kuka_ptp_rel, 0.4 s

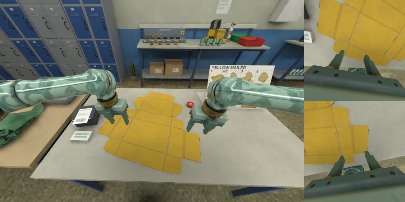R joints 102 47 -96 121 121 -97 105, 424 -163 941, 0 9 -100, -3 -100 -9, 62. L joints 95 49 -87 119 122 -105 101, 435 180 943, 0 -9 -100, -3 -100 9, 60. Torso joints 282. Base. Head 5 43. Camera 172 8 1323, 73 7 -68, 9 -100 0

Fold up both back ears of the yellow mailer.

R: PTP_REL {A1 -6.10, A2 -6.80, A3 -0.10, A4 -14.74, A5 -5.46, A6 3.58, A7 -5.27}
L: PTP_REL {A1 -6.36, A2 -6.12, A3 2.07, A4 -20.19, A5 -4.94, A6 2.14, A7 -18.84}
